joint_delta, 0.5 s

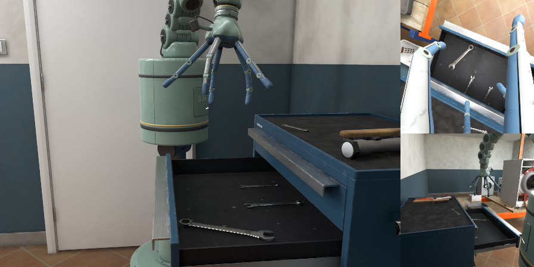R joints 36 16 6 17 -21 17 -128, 423 -447 315, 4 -25 -97, -6 97 -25, 167, tips 0 -90 193, 135 -44 169, 53 72 193, -53 72 193, -135 -44 169. Torso joints 287. Camera 792 -1234 400, -46 86 -20, 88 47 0

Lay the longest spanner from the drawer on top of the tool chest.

R639566365489338421758502t500500499i505498495m501502499r499502499l495498495
